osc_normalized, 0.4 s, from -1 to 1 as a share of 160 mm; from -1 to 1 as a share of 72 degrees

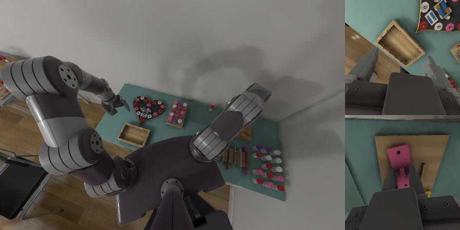R 214 -655 37, -17 -23 -96, -36 -89 28, 26. L 426 188 259, 0 0 -100, 0 -100 0, 94. Base. Head -17 63. Camera 2 -21 883, 43 -13 -89, -30 -95 0

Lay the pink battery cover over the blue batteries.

[0.001, -0.001, -0.007, 0.000, 0.000, 0.000, 1.00, 0.000, 0.000, 0.000, 0.000, 0.000, 0.000, -1.00, 0.000, 0.000, 0.000, 0.000, 0.000]
